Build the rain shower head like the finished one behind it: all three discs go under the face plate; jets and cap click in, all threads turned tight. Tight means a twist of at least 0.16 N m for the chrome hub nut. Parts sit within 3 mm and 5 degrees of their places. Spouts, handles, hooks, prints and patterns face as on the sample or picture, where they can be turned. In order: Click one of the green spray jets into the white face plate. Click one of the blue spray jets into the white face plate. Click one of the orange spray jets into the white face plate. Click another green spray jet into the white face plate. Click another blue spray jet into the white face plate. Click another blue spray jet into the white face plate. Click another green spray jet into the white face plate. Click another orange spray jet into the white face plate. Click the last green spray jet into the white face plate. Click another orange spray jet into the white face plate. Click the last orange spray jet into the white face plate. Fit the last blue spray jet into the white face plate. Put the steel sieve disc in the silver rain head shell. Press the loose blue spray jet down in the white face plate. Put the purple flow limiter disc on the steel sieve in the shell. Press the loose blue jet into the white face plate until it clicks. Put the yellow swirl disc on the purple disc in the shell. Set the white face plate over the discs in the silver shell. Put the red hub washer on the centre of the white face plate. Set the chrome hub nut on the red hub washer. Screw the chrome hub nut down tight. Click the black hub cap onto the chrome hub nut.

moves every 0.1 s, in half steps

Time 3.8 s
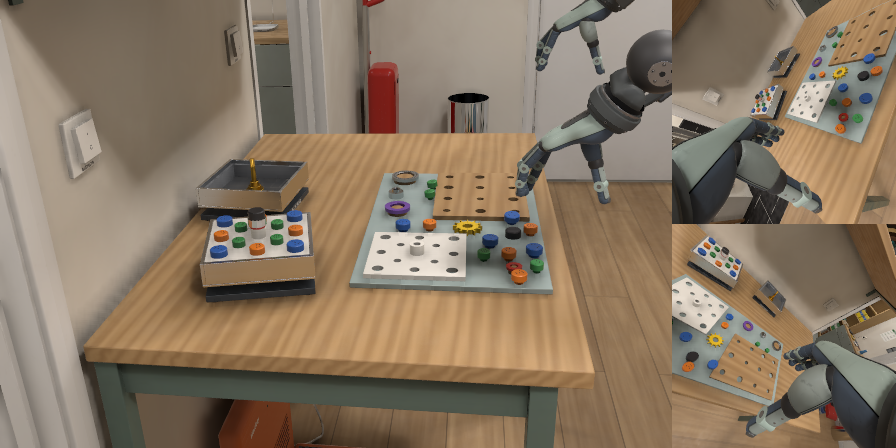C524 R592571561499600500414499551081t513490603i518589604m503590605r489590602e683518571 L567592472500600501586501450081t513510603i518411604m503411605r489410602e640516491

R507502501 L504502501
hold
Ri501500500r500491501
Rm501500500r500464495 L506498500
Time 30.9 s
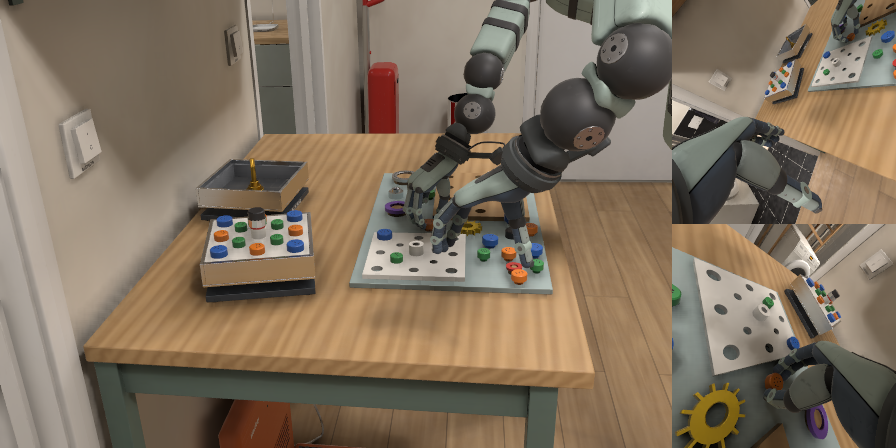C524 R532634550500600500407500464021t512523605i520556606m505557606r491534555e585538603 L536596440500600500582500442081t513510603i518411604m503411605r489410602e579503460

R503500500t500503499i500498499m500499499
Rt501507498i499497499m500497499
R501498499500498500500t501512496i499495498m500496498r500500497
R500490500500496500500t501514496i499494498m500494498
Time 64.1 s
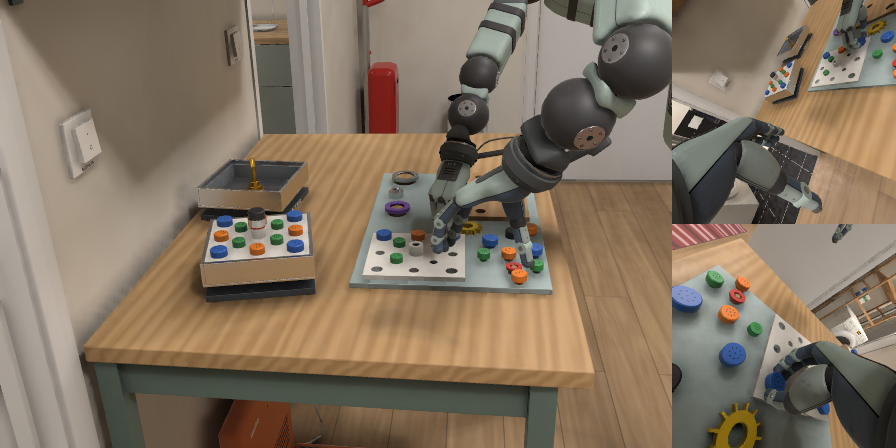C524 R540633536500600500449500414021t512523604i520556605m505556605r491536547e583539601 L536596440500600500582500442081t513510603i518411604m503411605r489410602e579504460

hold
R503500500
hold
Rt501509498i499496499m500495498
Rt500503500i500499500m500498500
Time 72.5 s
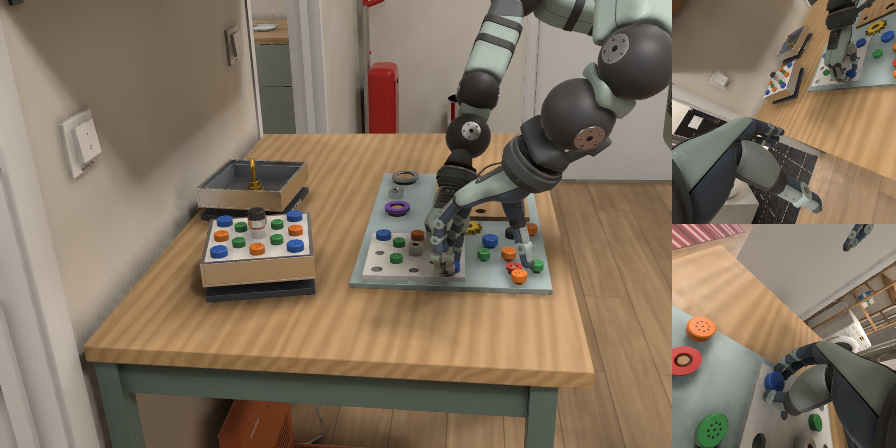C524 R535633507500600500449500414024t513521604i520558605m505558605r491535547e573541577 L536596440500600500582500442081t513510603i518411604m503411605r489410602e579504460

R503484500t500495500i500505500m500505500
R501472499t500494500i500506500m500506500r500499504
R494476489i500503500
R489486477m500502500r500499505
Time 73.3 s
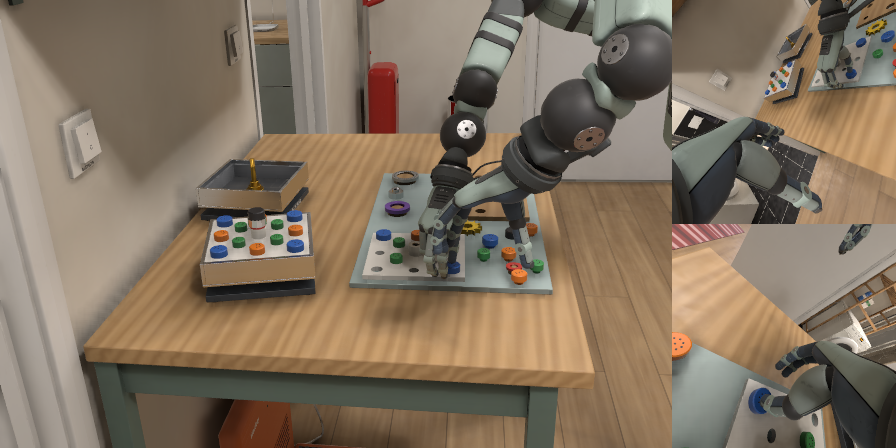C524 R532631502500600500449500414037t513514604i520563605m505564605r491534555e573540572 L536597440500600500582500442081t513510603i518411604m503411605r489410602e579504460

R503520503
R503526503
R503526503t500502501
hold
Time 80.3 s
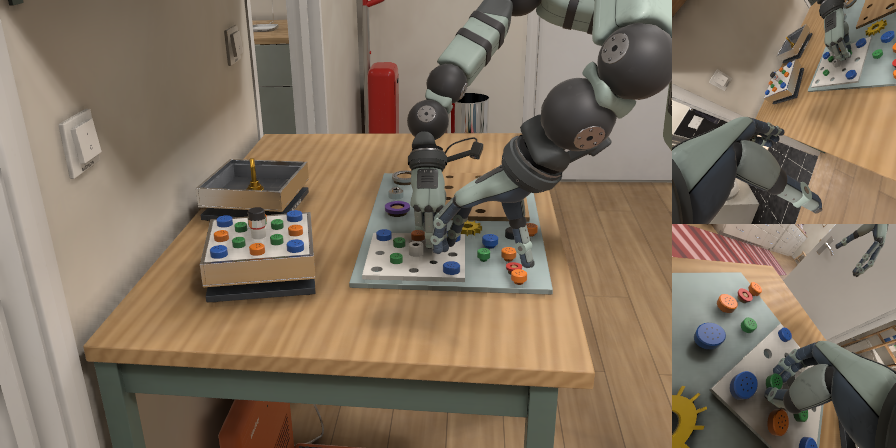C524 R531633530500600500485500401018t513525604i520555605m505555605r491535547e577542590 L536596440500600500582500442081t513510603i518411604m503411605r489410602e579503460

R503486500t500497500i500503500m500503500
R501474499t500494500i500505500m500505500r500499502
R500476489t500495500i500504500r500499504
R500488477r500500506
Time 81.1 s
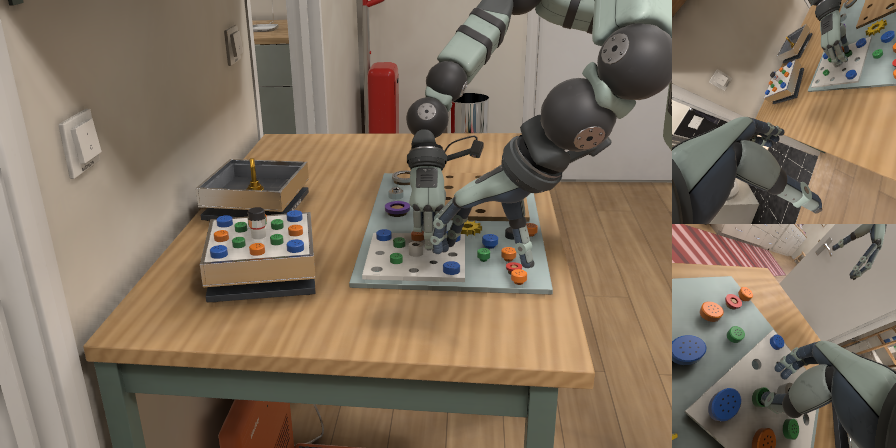C524 R530631525500600500485500401029t513518604i520560605m505560605r491533554e576541587 L536596440500600500582500442081t513510603i518411604m503411605r489410602e579503460

R503522503
R503528503
Rt500502500
R504528504t499502501
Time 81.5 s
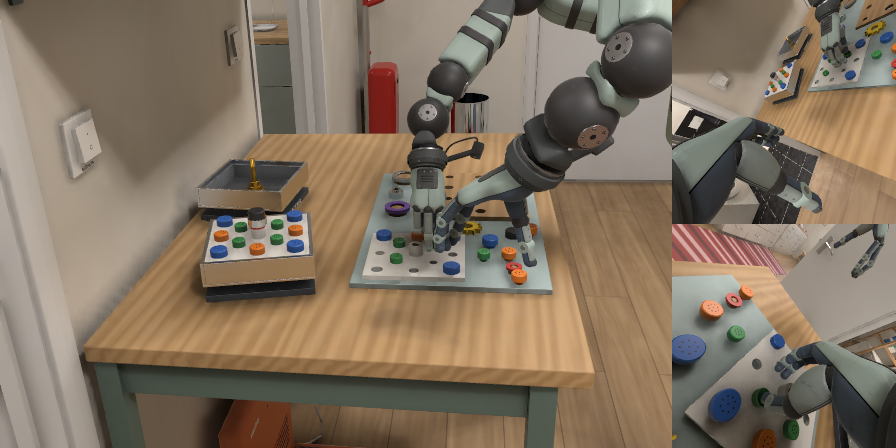C524 R530631525499600501485501401030t513517604i520560605m505560605r491534555e575541586 L537596440499600500582501442081t513510603i518411604m503411605r489410602e578504460

Rt499503501
hold
R506526506
R506512506t498504500
R508496506
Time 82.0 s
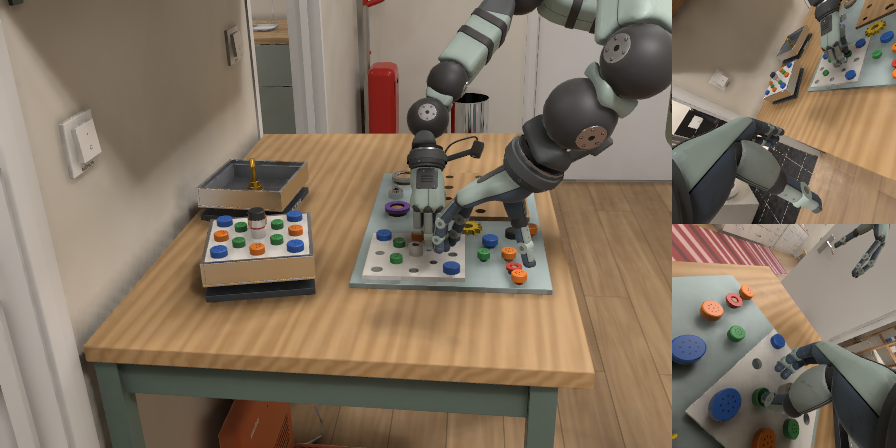C524 R530631525500600502485501401029t513518604i520560605m505560605r491534556e576541585 L537596440500600500582501442081t513510603i518411604m503411605r489410602e578504460

R520488508
R538482513496504501500t500499500i500502500m500502500
R561482521499506501500t501497500
R575486527500506500500e528480548
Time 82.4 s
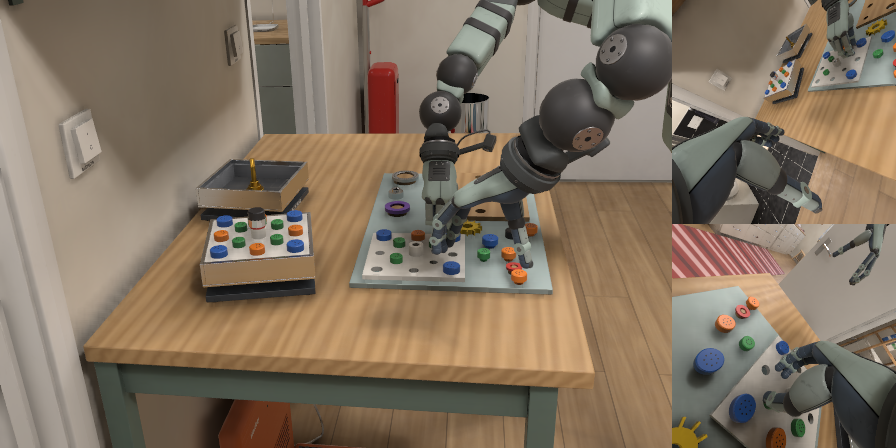C524 R536629527500600500483500401028t512520604i520561605m505561605r491534556e579536591 L536597440500600500582500442081t513510603i518411604m503411605r489410602e579503460

R581490530500506500500t501498500
R585494531500506500500
R589498532500506500500t500499500
R586498530500506500500
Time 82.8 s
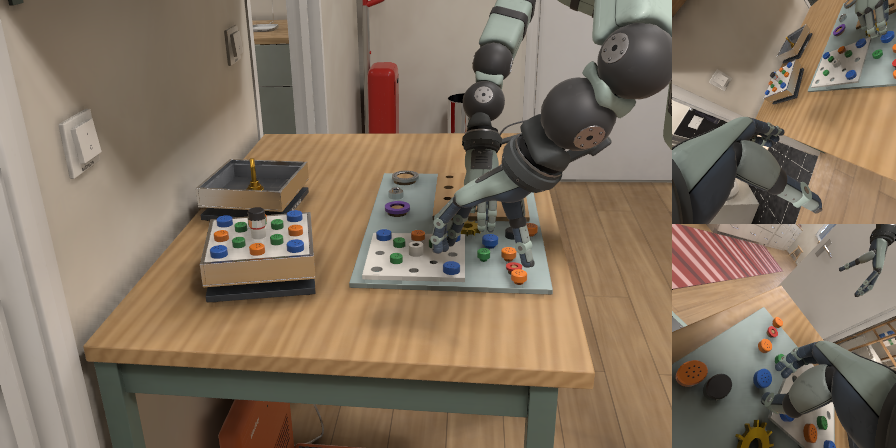C524 R556627534500600500478500402032t513518604i520562605m505562605r491534556e588532603 L536596440500600500582500442081t513510603i518411604m503411605r489410602e579503460

R581500527500506500500
R571502525499506499500
R557504520499506499500
R542508514
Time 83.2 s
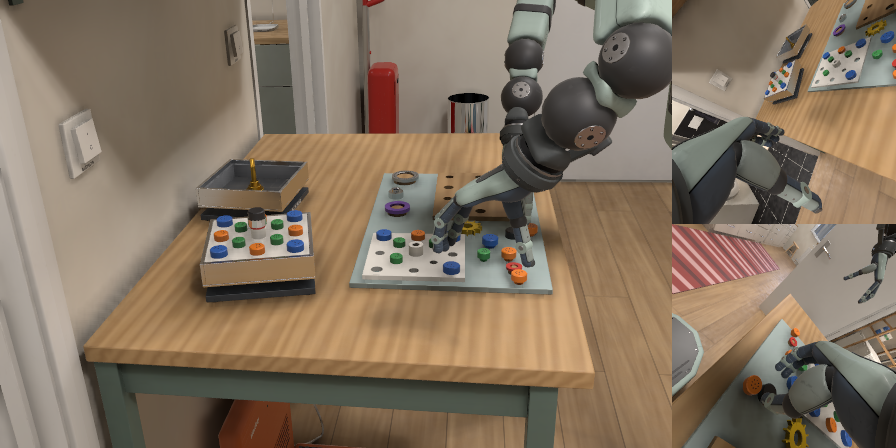C524 R571628539500600499473499404032t513517604i520562605m505562605r491534556e595531611 L536596441500600500582500442081t513510603i518411604m503411605r489410602e579503460

R525510508
R508508503
hold
hold
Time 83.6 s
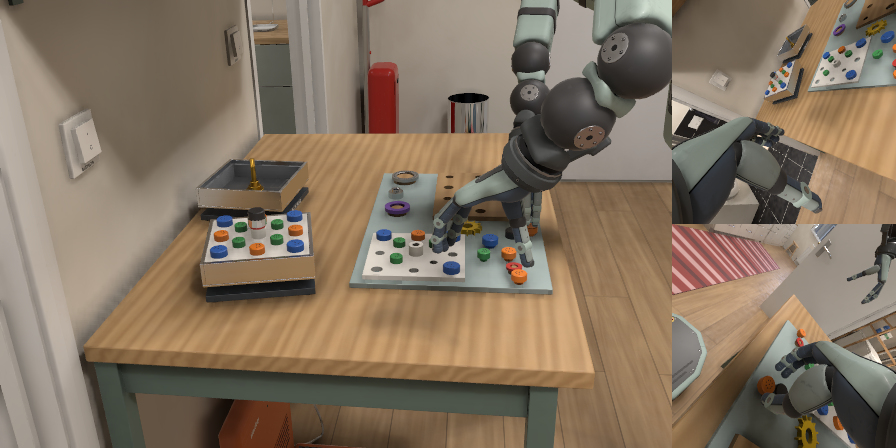C524 R574630540500600500473500404032t513517604i520562605m505562605r491534556e596532612 L536596440500600500582500442081t513510603i518411604m503411605r489410602e579503460

hold
R503514500
R501526499t500502500i500498500m500499500e486526500
R500522500500502500500t500505500i500495500m500495500
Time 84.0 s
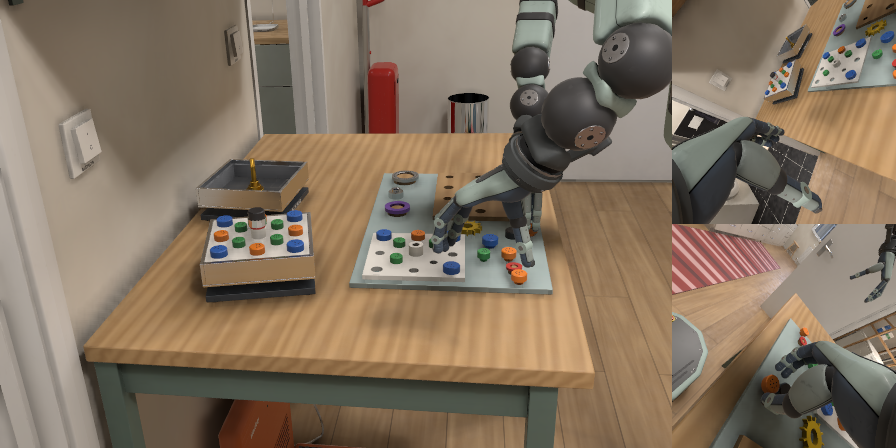C524 R574633540500600500473500404032t513517604i520561605m505561605r491534556e594535612 L536596440500600500582500442081t513510603i518411604m503411605r489410602e579503460

R501510501
R503502500t500505500i500495500m500495500
Rt500504500i500495500m500495500
Rt500504500i500495500m500495500
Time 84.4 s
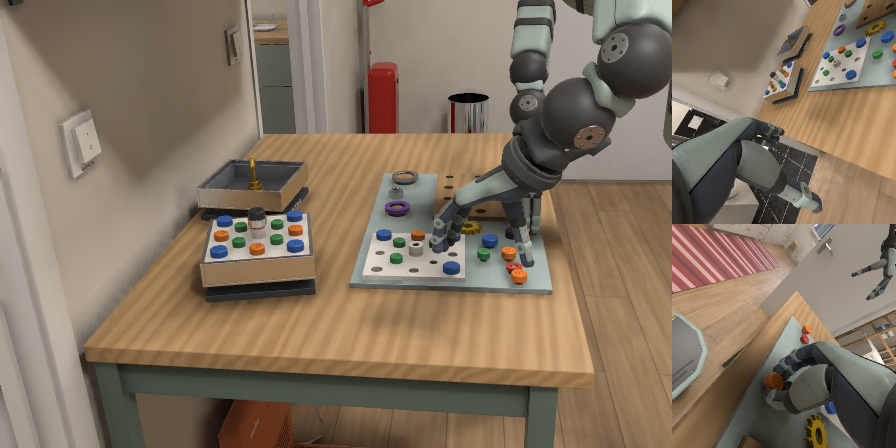C524 R574634540500600500472500404020t513523605i520556606m505555605r491534556e594536613 L536596441500600500582500442081t513510603i518411604m503411605r489410602e579503460

Rt500502500i500499500m500499500
R500490500501506501500t501507498i500498499m500499499r500500499
R499480499501514501500t501512496i499496498m500497498r500500497
R490470493500522500500t501512496i499494498m500495498
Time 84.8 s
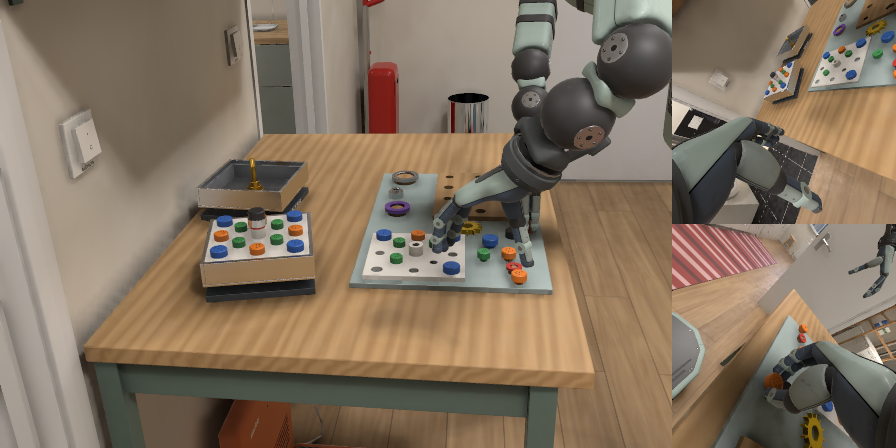C524 R574632540500600500468500405018t513524604i520555605m505555605r491534554e594535613 L536596441500600500582500442081t513510603i518411604m503411605r489410602e579503460

R477464486500526500500t501512497i499492498m500493498
R459468476500528500500r500500498
R439478468500528500500r500500498
R428488462500528500500r500500498
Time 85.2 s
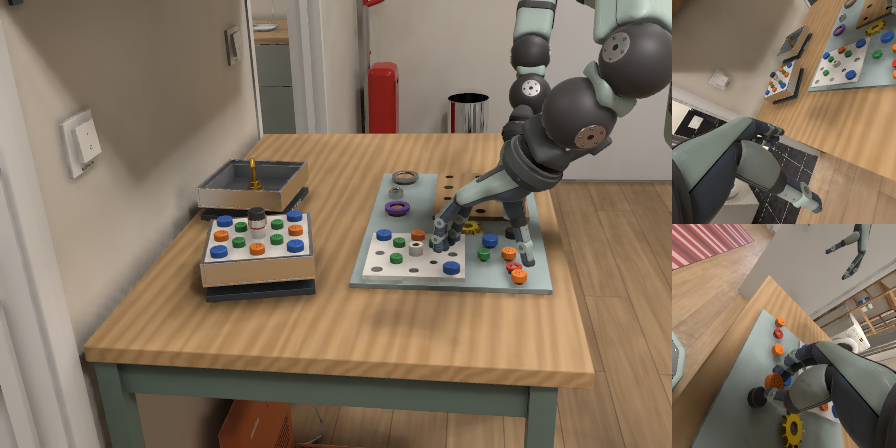C524 R565626536500600500449500414017t513524604i520554605m505554605r491534551e592529606 L536596441500600500582500442081t513510603i518411604m503411605r489410602e579503460

R424494461500528500500
R425500459500528500500i499494498r500500498
R429504461500528503500
R438508466500528503500e467518451
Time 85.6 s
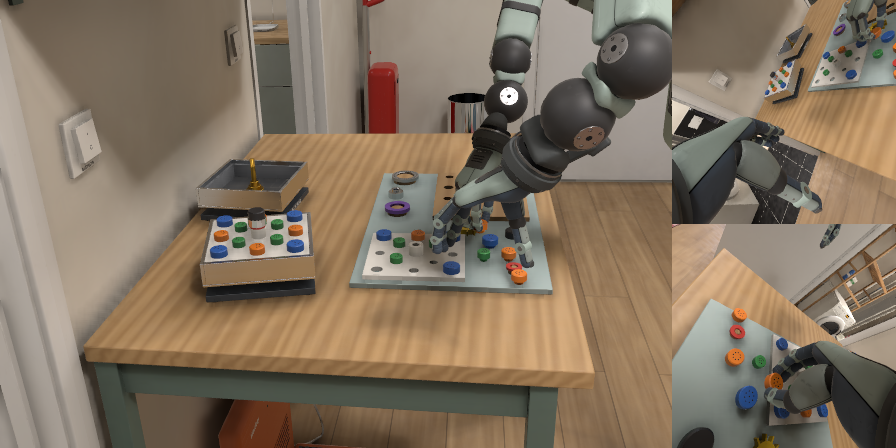C524 R548626527500600500432500427017t513524604i520554605m505554605r491534549e583529593 L536597440500600500582500442081t513510603i518411604m503411605r489410602e579503460

R448510473500526500500r500501498
R460512480500522500500
R472514486500518503500
R486514492500510503500
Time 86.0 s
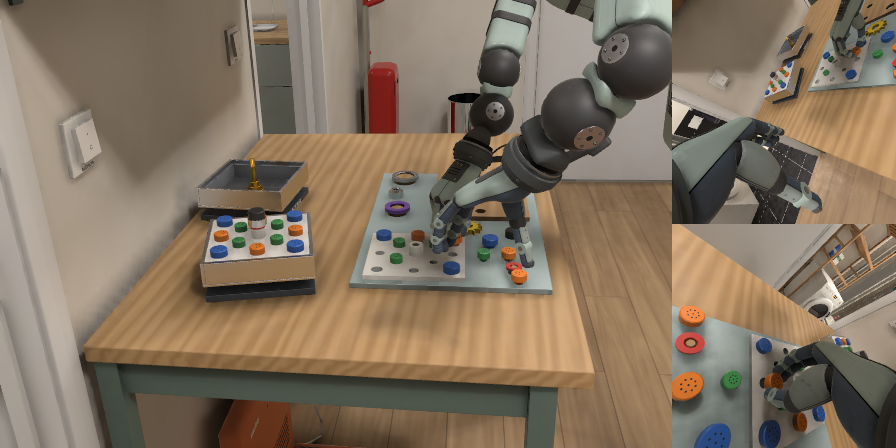C524 R538629522500600500420500439017t513524604i520554605m505554605r491535547e579532585 L536596440500600500582500442081t513510603i518411604m503411605r489410602e579504460

R497512500r500501499
R503508503500500500500
R503504503
R503502500
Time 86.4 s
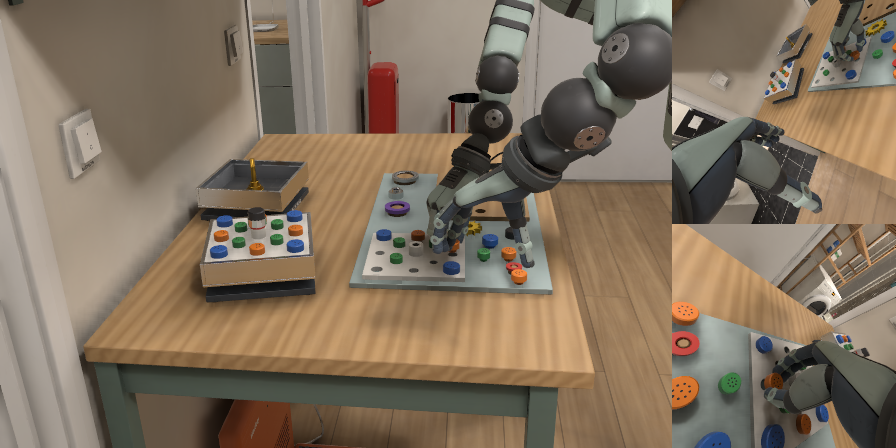C524 R537630521500600500420500440017t513524604i520554605m505554605r491535547e578534584 L536596440500600500582500442081t513510603i518411604m503411605r489410602e579504460

hold
hold
hold
R503500500
R504502499
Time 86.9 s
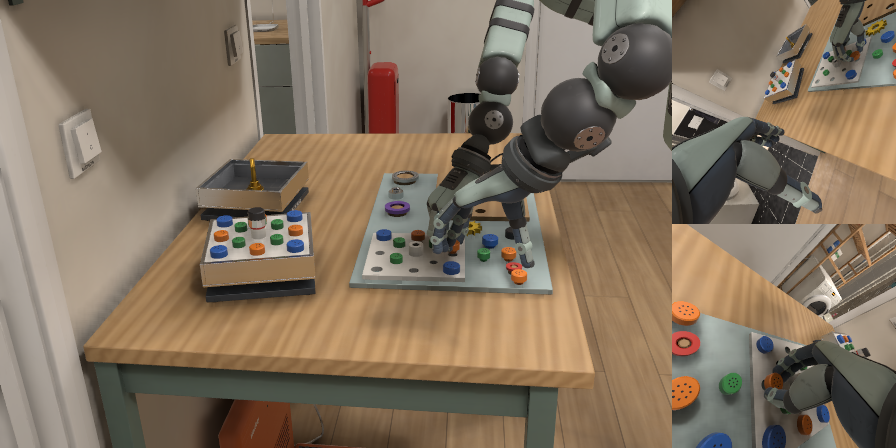C524 R538631521500600500420500440017t513524604i520554605m505554605r491536547e577534584 L536596440500600500582500442081t513510603i518411604m503411605r489410602e579504460

R503504500
R503504500
R501506501
R501506501
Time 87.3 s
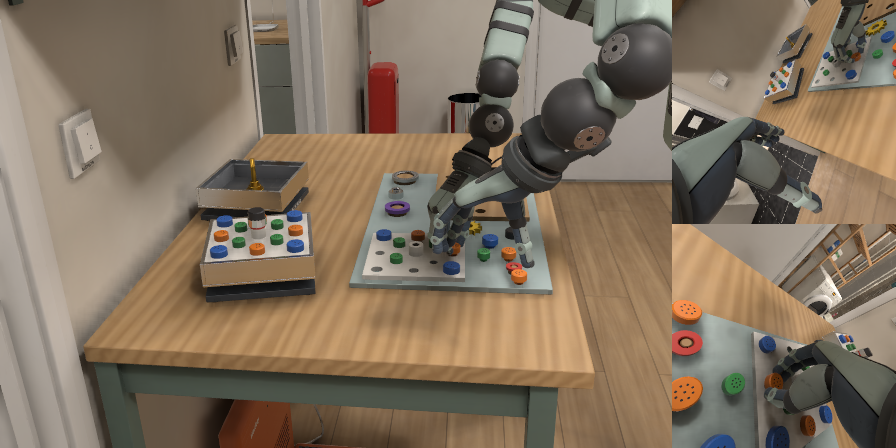C524 R538632521500600500420500440017t513524604i520554605m505554605r491536547e577535583 L536596440500600500582500442081t513510603i518411604m503411605r489410602e579504460

R503504500
hold
hold
hold
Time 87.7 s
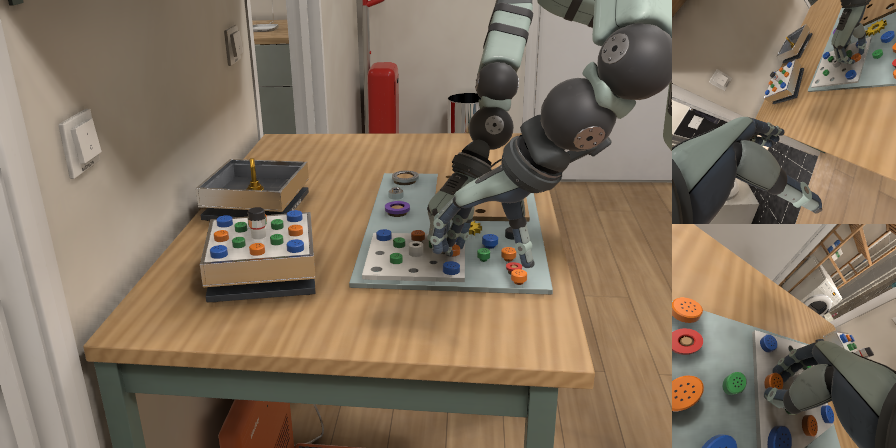C524 R538633521500600500420500440017t513524604i520554605m505554605r491536547e577535583 L536596440500600500582500442081t513510603i518411604m503411605r489410602e579504460

R501500501t501506499i499497500m500497499
Rt501500500i500499500m500499500
Rt500499500i500501500m500501500
R503500500
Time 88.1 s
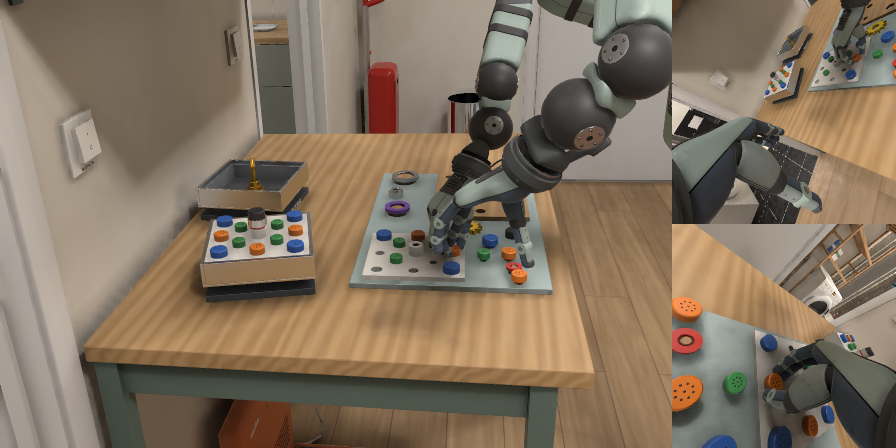C524 R538633521500600500420500440020t513522605i520555605m505555605r491536547e577536583 L536596440500600500582500442081t513510603i518411604m503411605r489410602e579504460

Rt499500500i500501500m500502500
R503496500t500499500i500501500
R504484501t500495500i500505500m500505500
R503474500i500506500m500506500r500499504
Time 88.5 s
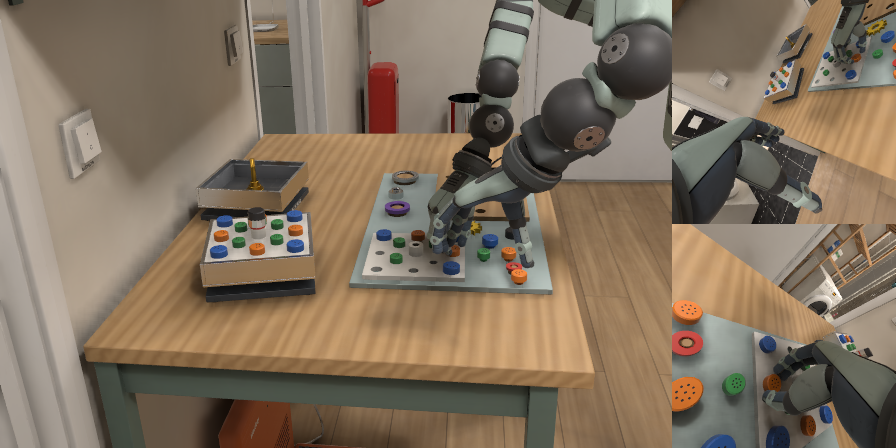C524 R538631521500600500420500440026t513519605i520558605m505558605r491535547e577535583 L536597440500600500582500442081t513510603i518411604m503411605r489410602e579504460

R490476493r500498505
R480488486r500498505
R480500486r500499505
R487510490r500500504
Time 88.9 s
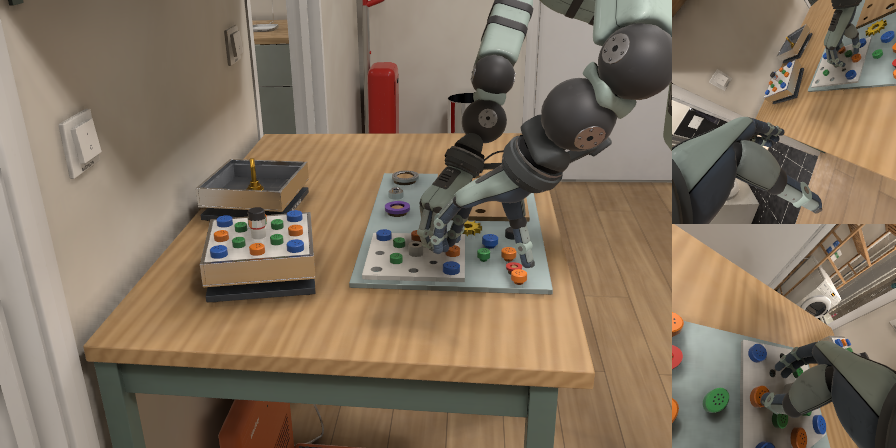C524 R534629518500600500420500440032t513517605i520562605m506562606r492533553e577534581 L536596440500600500582500442081t513510603i518411604m503411605r489410602e579504460

R496516496
R501518501
R504522504
R504528504
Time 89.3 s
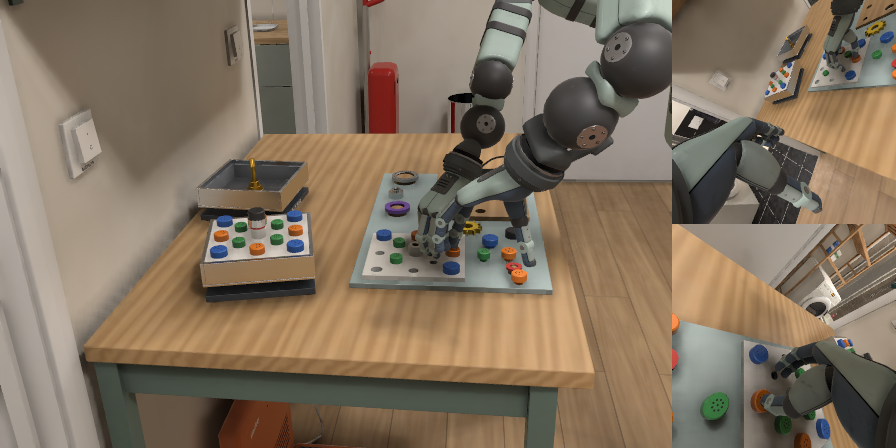C524 R533631517499600500420500440033t512516604i520562605m506562606r491534555e576535579 L537596440499600500582501442081t513510603i518411604m503411605r489410602e579504460

Rt500502500
hold
R504526504
hold
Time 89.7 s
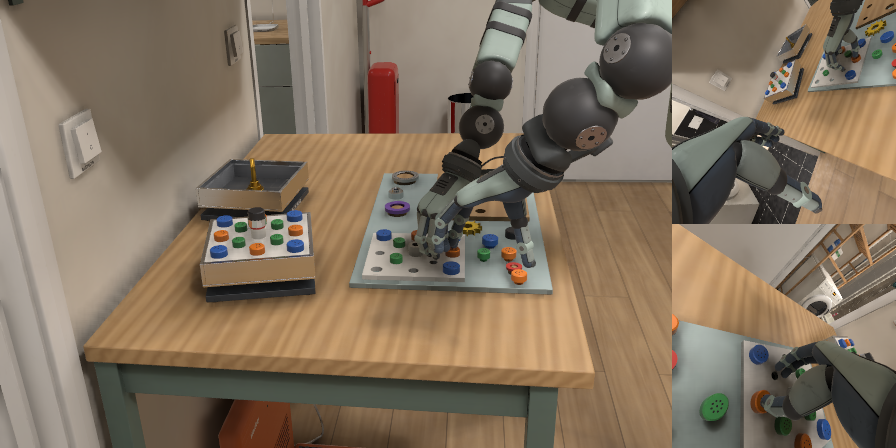C524 R533631517500600500420500441034t512515604i520562605m506562606r491534555e576536579 L536596440499600500582501442081t513510603i518411604m503411605r489410602e579504460

R506524506t501503501
R506508506t501504501
R508492506t502504501
R518482504
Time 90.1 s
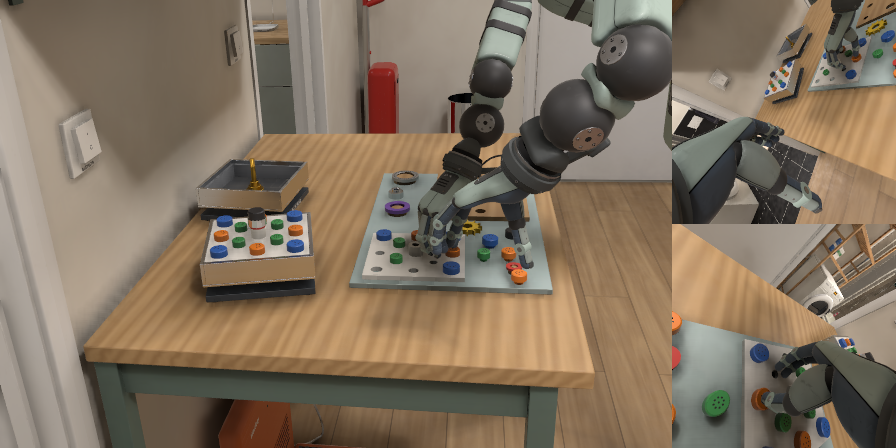C524 R534631518501600501420501440031t513518605i520562605m506562606r491534555e576535579 L536597440500600500582500442081t513510603i518411604m503411605r489410602e579504460

R537476503t500502500i500498500m500498500
R558480504t499500500e510484516
R566488504e509488514
R558502504e503498508
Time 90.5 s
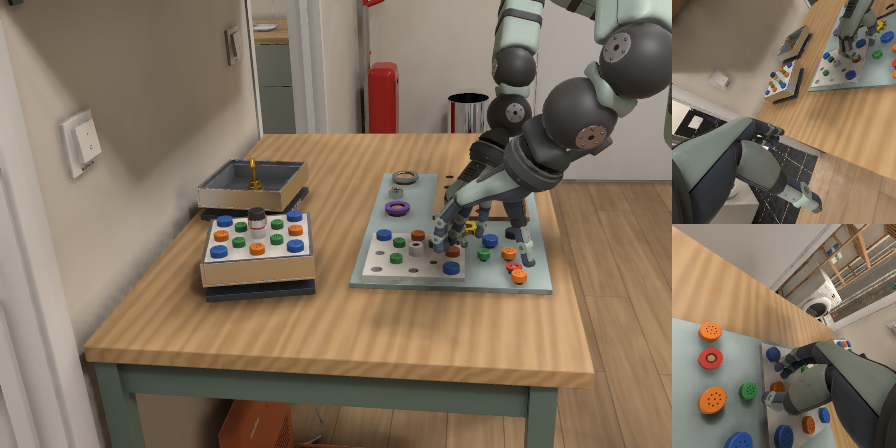C524 R546627518500600500420500440028t513519605i520560605m505560606r491534555e578530582 L536596440500600500582501442081t513510603i518411604m503411605r489410602e579503460

R542512503
R524512501
R510508501
hold
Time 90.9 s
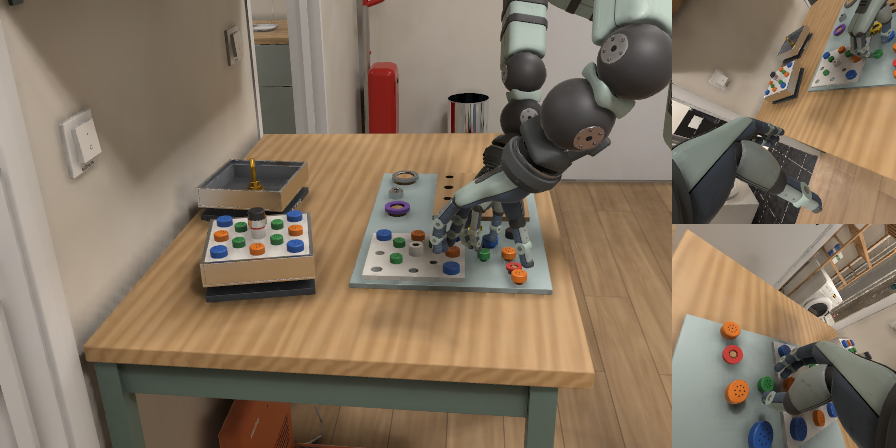C524 R550630518500600500420500440028t513519605i520560605m505560606r491534555e578531582 L536597440500600500582500442081t513510603i518411604m503411605r489410602e579503460

R503500500
hold
hold
R503512500
R504524499t500503500i500498500m500498500
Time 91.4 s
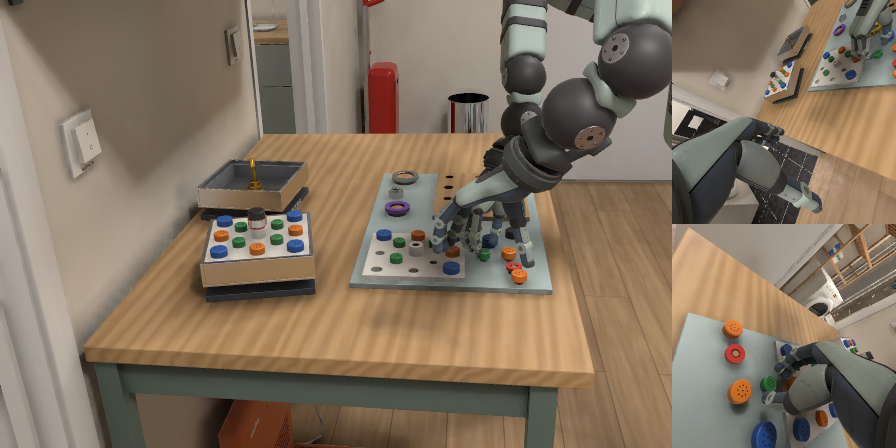C524 R550632518500600500420500440028t513519605i520560605m505560606r491534555e578532582 L536596440500600500582500442081t513510603i518411604m503411605r489410602e579503460

R503520500t500506500i500495500m500494500
R503510500t500507500i500495500
R501504501i500494500m500494500
Rt500505498i499497499m500498499
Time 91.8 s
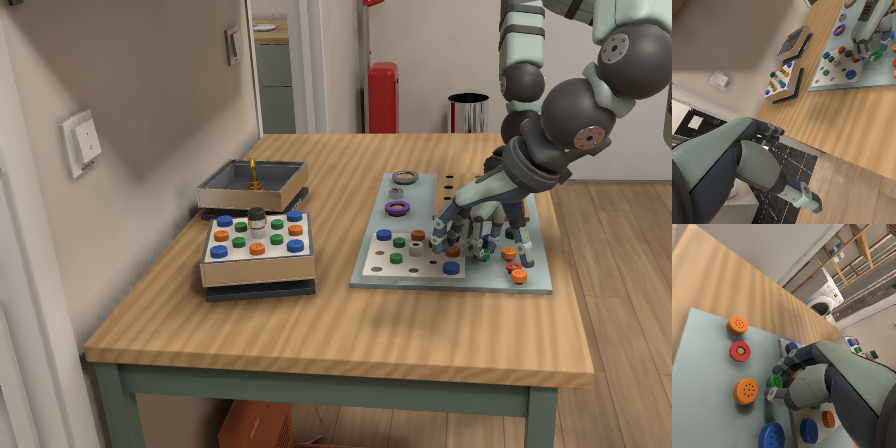C524 R550634518500600500420500440017t513525605i520554606m506554606r491534555e576534581 L536596440500600500582500442081t513510603i518411604m503411605r489410602e579503460

Rt501509497i499496499m500496498r500500498
R503498503500502500500t501512496i499496498m500495497
R501490501500506500500r500500497
R500482500500512500500i499495499
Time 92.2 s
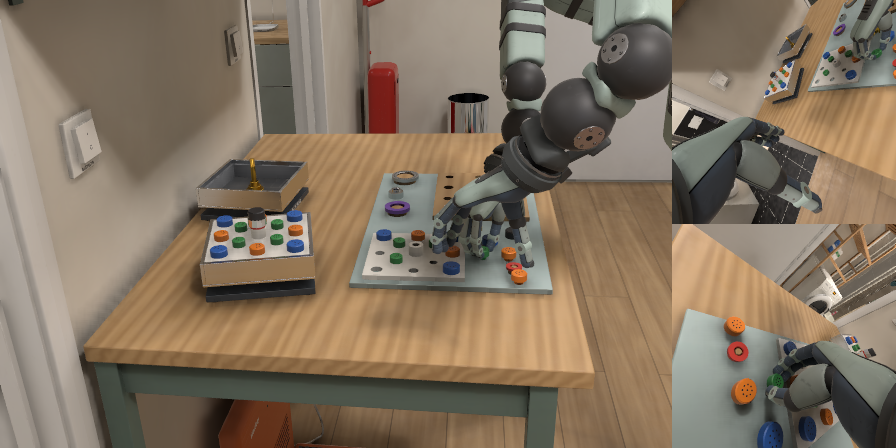C524 R550633518500600500418500443015t513527604i520554605m506554605r491534553e577534581 L536596440500600500582500442081t513510603i518411604m503411605r489410602e579503460

R489476497500518500500r500500498
R472474494500522500500r500500498
R452476492500526500500
R439482490500526500500r500500498
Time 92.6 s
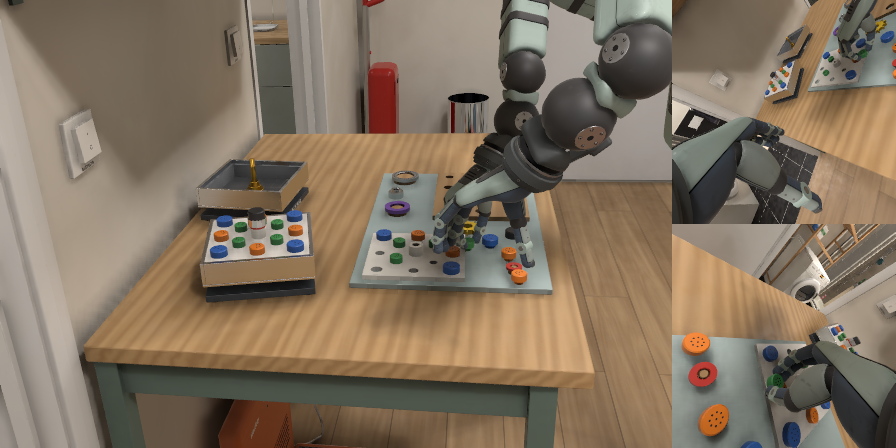C524 R542628517500600500409500458015t513527604i520554605m506554605r492534550e577530576 L536596440500600500582500442081t513510603i518411604m503411605r489410602e579503460

R439490490500524500500
R446496492500524500500t500510497r500501498
R460504494500520503500
R473510496500514503500
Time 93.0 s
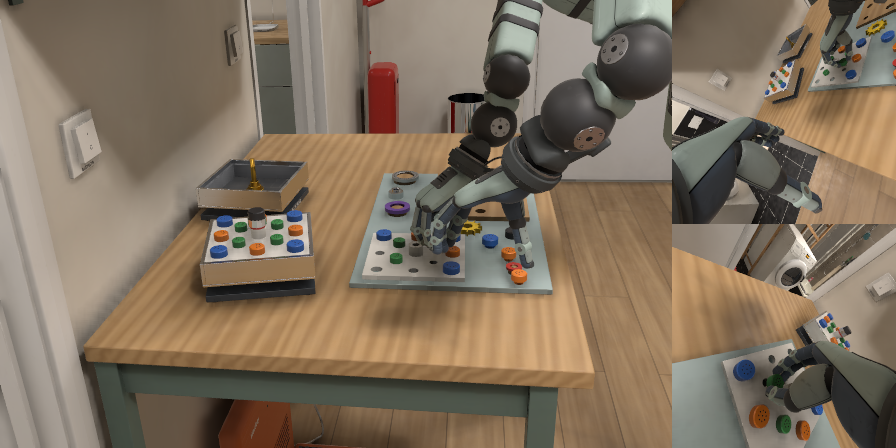C524 R531628515500600500404500473015t513527604i520553605m506554605r491535548e575532569 L536597440500600500582500442081t513510603i518411604m503411605r489410602e579503460

R486512500500508500500
R496510501500504500500r500501499
R501508501
R504504501
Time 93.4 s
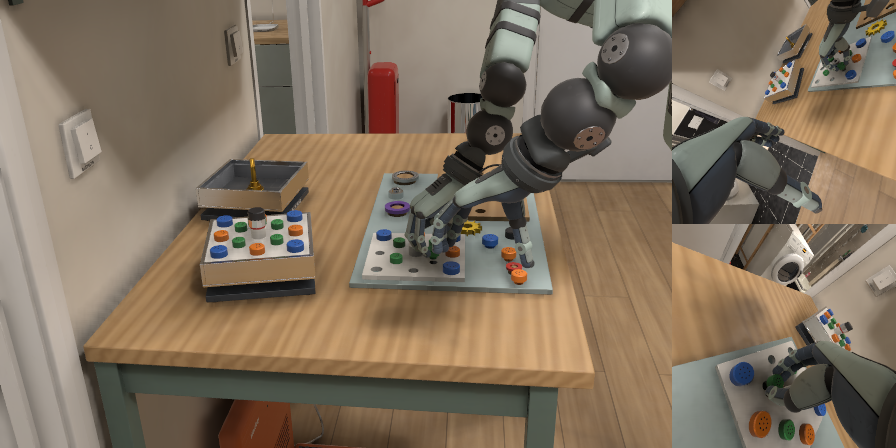C524 R529630515500600500403500476015t513527604i520553605m506554605r491535547e574534566 L536596440500600500582500442081t513510603i518411604m503411605r489410602e579503460

R504502501
R501502501
hold
hold
hold
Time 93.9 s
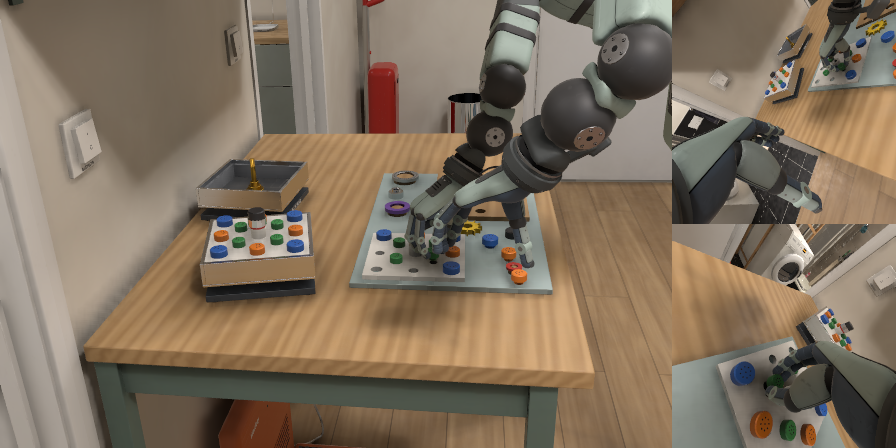C524 R529631515500600500403500476015t513527604i520553605m506554605r491536547e574535566 L536596440500600500582500442081t513510603i518411604m503411605r489410602e579503460

R503502500
R501504501
R501506501
R501508501
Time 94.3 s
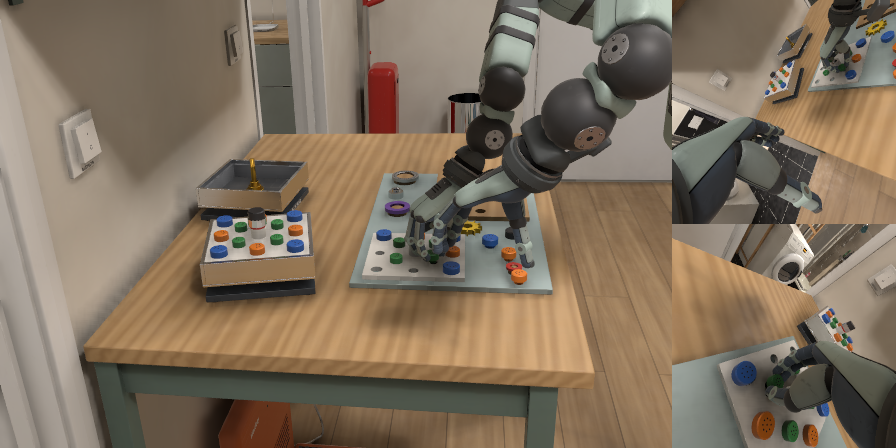C524 R529632514500600500403500476015t512527604i520553605m506554605r491536547e574535566 L536596440500600500582500442081t513510603i518411604m503411605r489410602e579503460

R504508501
R503506503
Rt501512497i500495498m499495499r500501499
hold
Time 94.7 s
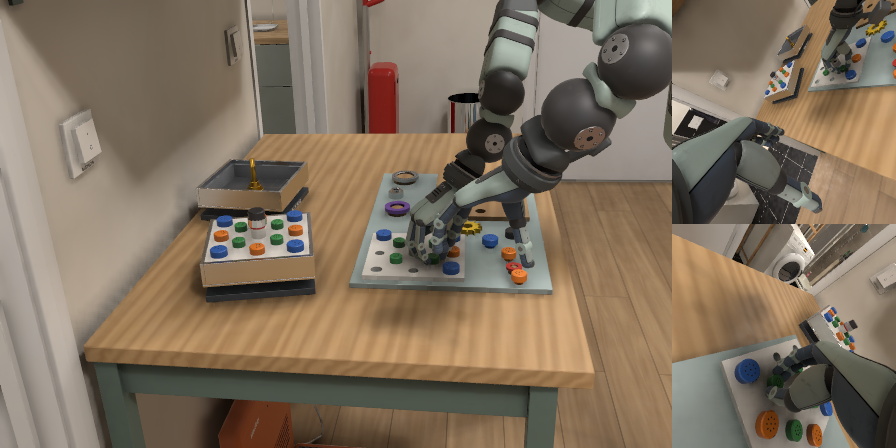C524 R529633515500600500403500476014t512527604i520553605m505554605r491536547e573536566 L536597440500600500582500442081t513510603i518411604m503411605r489410602e579503460

R501498501
Rt500507498i499497499m500496499
Rt500505498i499498499m500497499
R501500501t500502500i500499500m500499500
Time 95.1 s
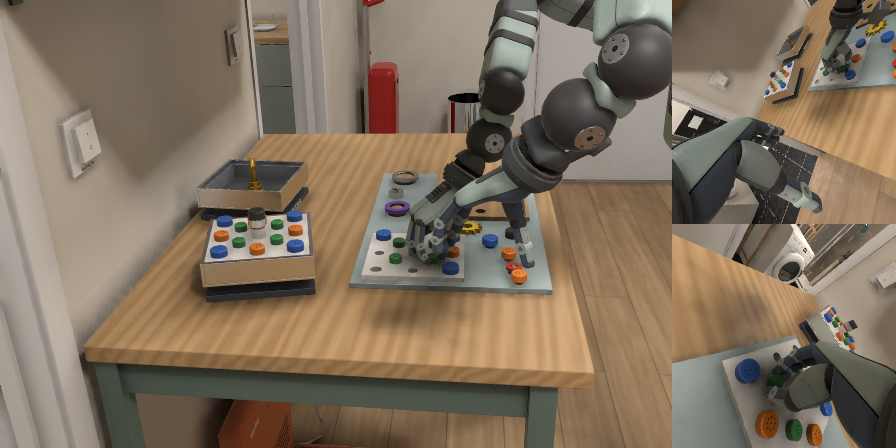C524 R529633514500600500403500476015t512526604i520553605m505554605r491537546e573536566 L536596440500600500582500442081t513510603i518411604m503411605r489410602e579503460

Rt501500500i501500500m500500499
Rt500499500m500501500
R504500501i500501500m500501500
Ri500502500m500501500
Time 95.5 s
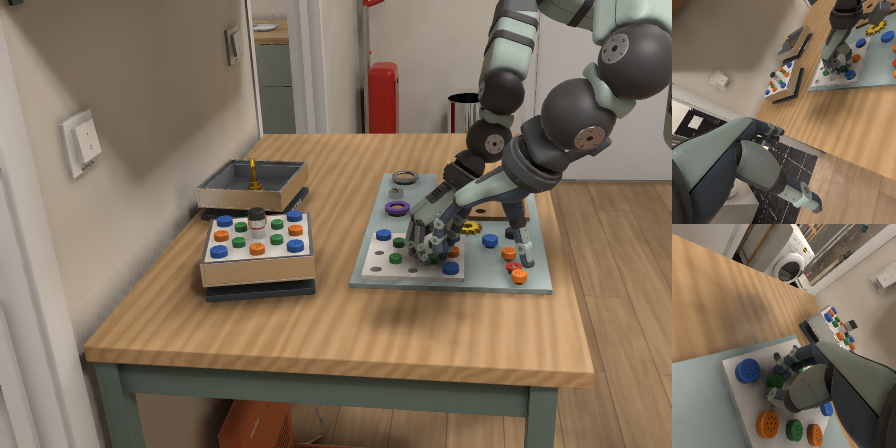C524 R529634514500600500403500476018t513525605i521554605m505555605r491537546e573536566 L536596440500600500582500442081t513510603i518411604m503411605r489410602e579503460

R501498501t500497500i500503500m500504500
R501484501t500494500i500505500m500505500r500499503
R500472503i499504500r500499504e504490513
R489476500m500501500r500499504e501496507
